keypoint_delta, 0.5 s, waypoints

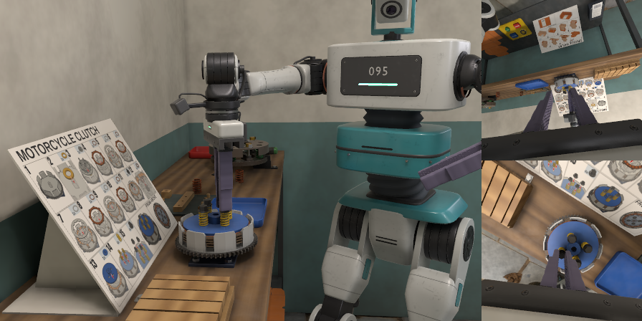R -38 260 860, 0 100 0, -29 0 96, 13. L 331 198 784, -83 50 26, -30 0 -95, 40. Base. Camera 1196, 0 20 98, 100 2 0

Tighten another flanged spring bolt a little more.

R500500500484500513516500488 B500500500
